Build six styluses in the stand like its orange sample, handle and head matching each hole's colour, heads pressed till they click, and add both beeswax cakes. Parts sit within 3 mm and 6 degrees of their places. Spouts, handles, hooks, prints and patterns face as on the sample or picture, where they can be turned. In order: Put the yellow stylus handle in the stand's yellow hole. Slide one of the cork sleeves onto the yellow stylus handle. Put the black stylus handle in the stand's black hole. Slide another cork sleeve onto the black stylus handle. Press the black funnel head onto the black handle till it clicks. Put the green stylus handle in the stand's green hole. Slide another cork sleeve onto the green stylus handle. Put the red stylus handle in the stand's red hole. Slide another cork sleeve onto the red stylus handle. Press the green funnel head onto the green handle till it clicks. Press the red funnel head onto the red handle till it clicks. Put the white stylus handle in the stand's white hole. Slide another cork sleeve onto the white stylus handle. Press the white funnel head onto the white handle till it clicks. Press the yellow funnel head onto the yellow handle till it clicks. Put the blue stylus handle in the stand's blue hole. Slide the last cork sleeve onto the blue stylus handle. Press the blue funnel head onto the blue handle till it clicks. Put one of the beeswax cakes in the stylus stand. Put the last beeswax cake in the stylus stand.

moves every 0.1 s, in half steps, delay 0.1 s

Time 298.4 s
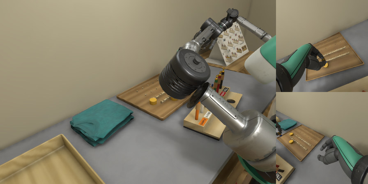C529 R595573507473582449411500546008t515530624i515564625m506544574r490540566l478539559e675574464 L549578447509598516579503438000t515461624i516444625m507455562r490458556l478458551e522544349

hold
B499500500
B491500500
B477500500
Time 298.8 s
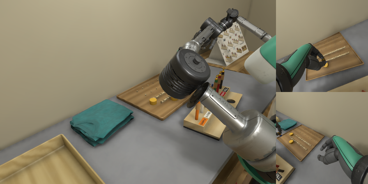C529 R595573507473582449411500546008t515530624i515564625m506544574r490540566l478539559e675574464 L549578447509598516579502438000t515461624i516444625m507455562r490458556l478458551e522544349

B461500501
B451500501
B446500501
B449500501
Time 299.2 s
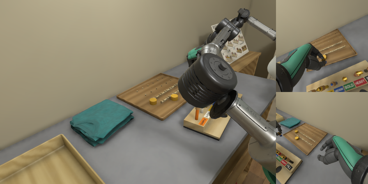C529 R609573492473582449411500546008t515530624i515564625m506544574r490540566l478539559e689574449 L563577431509598516579503438000t515461624i516444625m507455562r490458556l478458551e536544334

B458500501
B472500500
B487500500
hold
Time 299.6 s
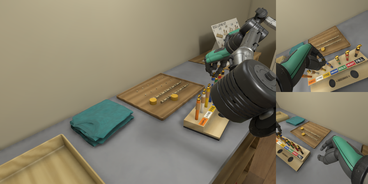C529 R618573482473582449411500546008t515530624i515564625m506544574r490540566l478539559e697574440 L572577421509598516579503438000t515461624i516444625m507455562r490458556l478458551e544544325

hold
hold
hold
hold
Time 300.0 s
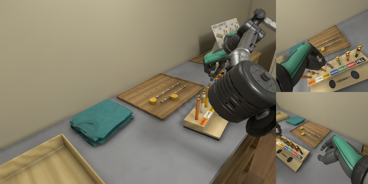C529 R617573483474582449411500546008t515530624i515564625m506544574r490540566l478539559e698574440 L571578422509598516579503438000t515461624i516444625m507455562r490458556l478458551e545544324

hold
Lt500493498i501508497r500499500
hold
hold
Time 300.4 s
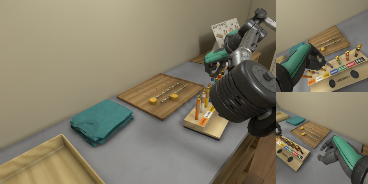C529 R617573482474582449411500546008t515530624i515564625m506544574r490540566l478539559e698574439 L571578422509598516579502438000t515461624i516444625m507455562r490457556l478458551e545544324

L503504497
L503510497
L501512499
L501512499
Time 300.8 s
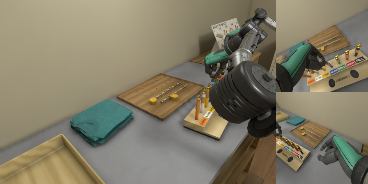C529 R617573482474582449411500546008t515530624i515564625m506544574r490540566l478539559e698574439 L571580421509598516579503439000t515461624i516444625m507455562r490457556l478458551e544544324

hold
hold
L500498500501500501500
hold
